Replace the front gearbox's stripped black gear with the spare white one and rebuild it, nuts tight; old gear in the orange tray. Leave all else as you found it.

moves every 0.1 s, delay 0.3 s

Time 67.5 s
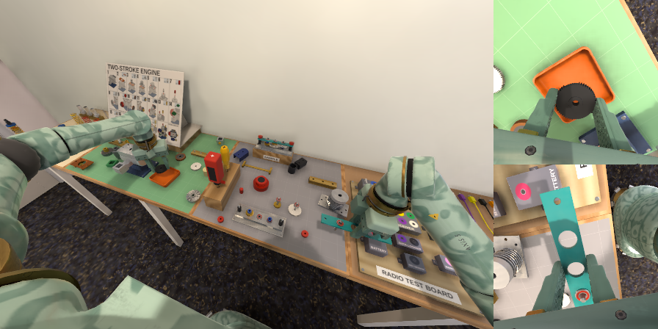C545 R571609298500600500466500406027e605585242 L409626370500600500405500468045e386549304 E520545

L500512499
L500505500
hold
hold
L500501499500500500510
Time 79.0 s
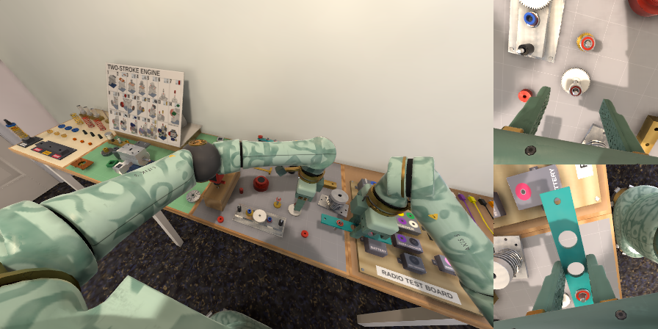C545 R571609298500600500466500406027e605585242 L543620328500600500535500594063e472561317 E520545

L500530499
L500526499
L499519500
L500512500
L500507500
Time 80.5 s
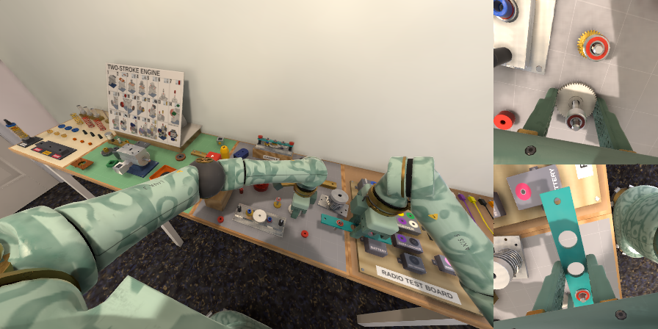C545 R571609298500600500466500406027e605585242 L544637328500600500534500594045e474570312 E520545

hold
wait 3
L500493500
L500485500
L500476500
L498470499
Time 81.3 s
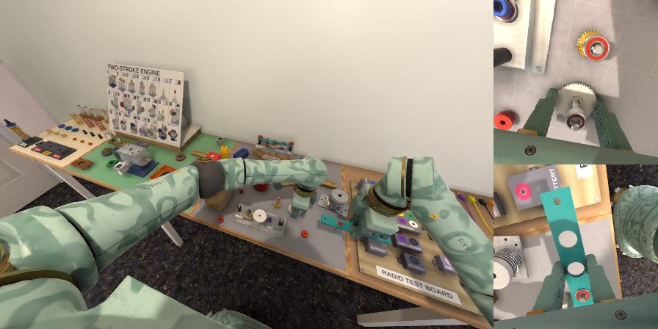C545 R571609298500600500466500406027e605585242 L544637328500600500534501594045e474570312 E520545

L493462496
L485458493
L473466487
L462479482
L456492480
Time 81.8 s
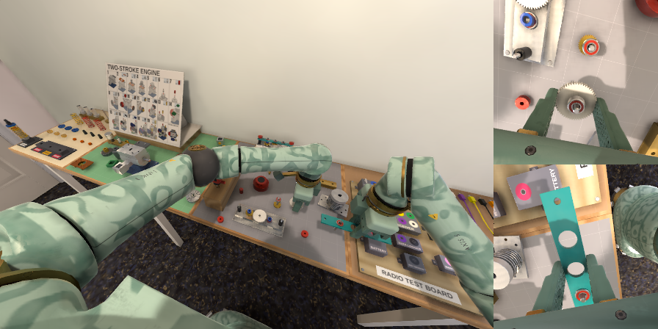C545 R571609298500600500466500406027e605585242 L542622327500600500534500594045e471564316 E520545

L457498480
L466502484
L477503488
L488502494
L496500498500500500500
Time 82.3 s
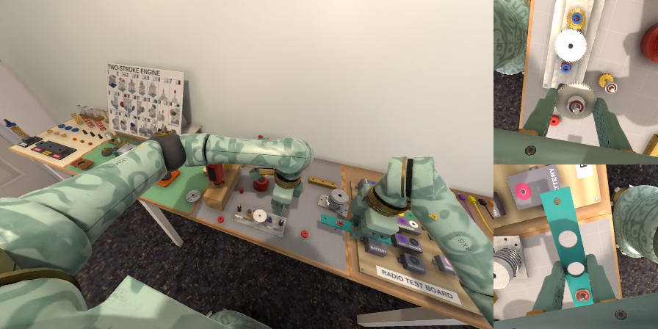C545 R571609298500600500466500406027e605585242 L523614319500600500535500594045e452559323 E520545

hold
hold
L500510499
L500519498
L500519498
L500513499
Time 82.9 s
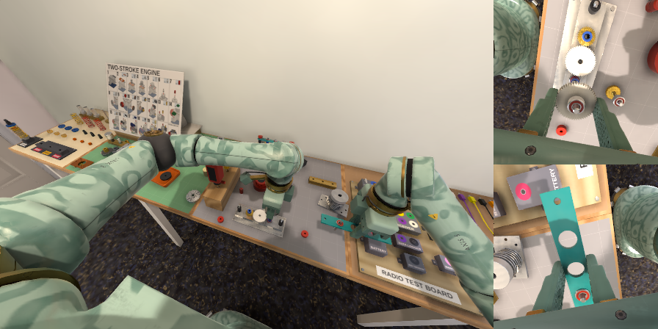C545 R571609298500600500466500406027e605585242 L518615317500600500535500594045e446559324 E520545

L500511499
L499512500
L499513500
L499513499
L500511499
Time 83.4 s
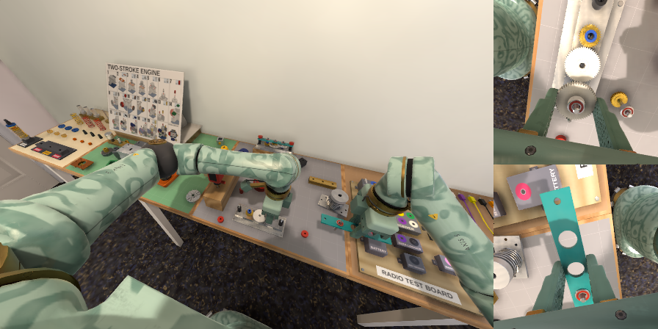C545 R571609298500600500466500406027e605585242 L519623316500600500535500594045e446565322 E520545

L500509500
L500506500
hold
hold
L500501499500500500510
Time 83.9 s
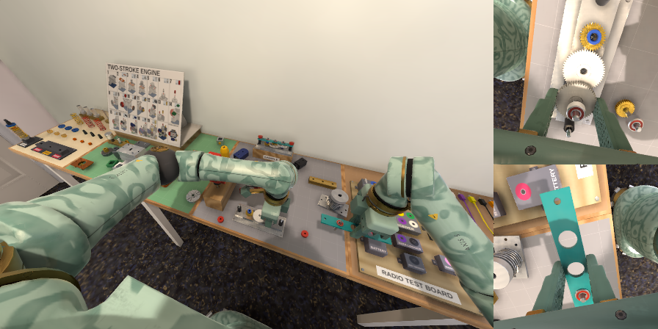C545 R571609298500600500466500406027e605585242 L518630316500600500535500594045e446569320 E520545

L500501499500500500509
hold
hold
L499495500
L499488500
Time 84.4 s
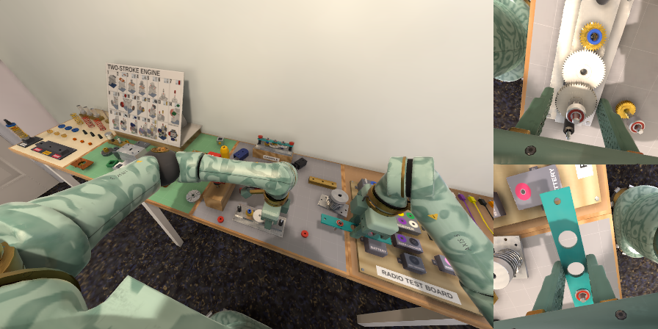C545 R571609298500600500466500406027e605585242 L518630316500600500535500594054e446569320 E520545

L499483501
L500483501
L500488500
hold
hold
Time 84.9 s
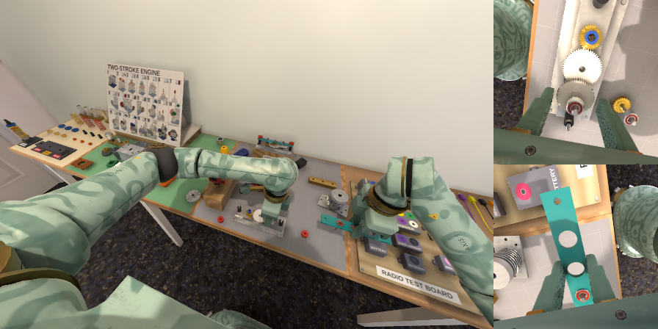C545 R571609298500600500466500406027e605585242 L518626316500600500535500594054e446567321 E520545

hold
L500499499500500500460
L500499499500500500460
L500499500500500500463
L499500500
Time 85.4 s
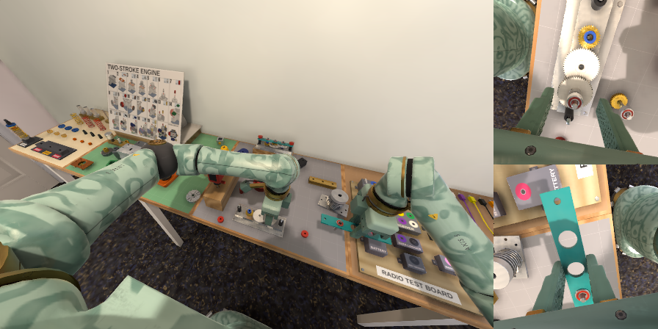C545 R571609298500600500466500406027e605585242 L518624316500600500535500594052e446565322 E520545

hold
hold
hold
L500504500e501507498
L500509500
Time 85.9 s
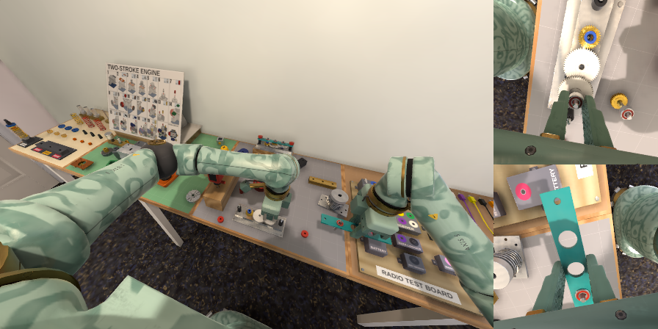C545 R571609298500600500466500406027e605585242 L518623316500600500535500594018e446565322 E520545

L499512499
L499511499
L499512499
L499512500
hold
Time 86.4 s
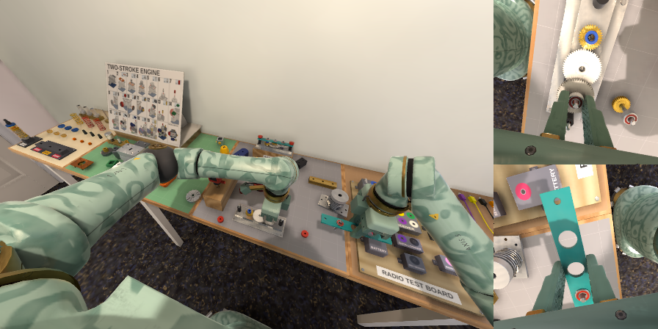C545 R571609298500600500466500406027e605585242 L518626316500600500534500594018e446567321 E520545

L499512499
L499512499
hold
hold
L499507499
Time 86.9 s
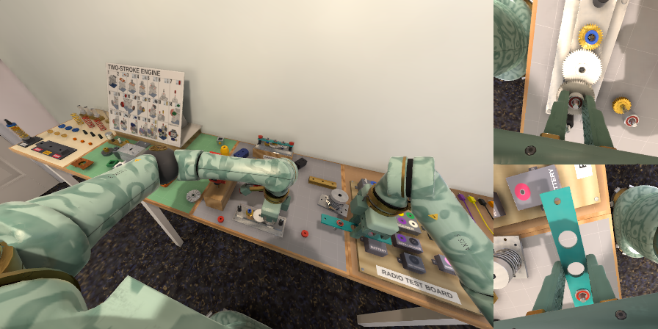C545 R571609299500600500466500406027e606585242 L519627317500600500535499594018e446568321 E520545

L499503499
L499502499
hold
hold
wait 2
L499501498
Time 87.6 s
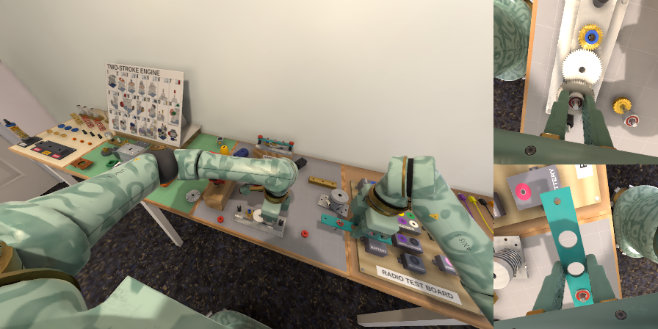C545 R571608298500600500466500406027e606585242 L518627316500600500535500594018e446568321 E520545

hold
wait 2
L500501499500500501511
hold
hold
L499500499
